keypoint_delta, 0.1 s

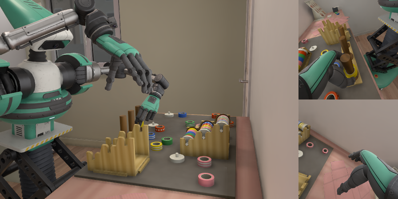R -59 102 662, 0 100 0, 91 0 -41, 96, tips 15 -12 123, 21 106 124, 4 106 125, -13 107 122, -28 104 102. L -58 345 1161, -40 91 8, 19 -1 98, 42, tips 15 -18 124, 24 -75 126, 6 -74 125, -10 -43 56, -22 -42 51. Base. Camera 1260, -1 20 98, 100 4 0

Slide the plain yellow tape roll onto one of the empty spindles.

R500500500 L500513500500500495502500504t500498500i500501500m500500500r500500500l500500500 B500500500
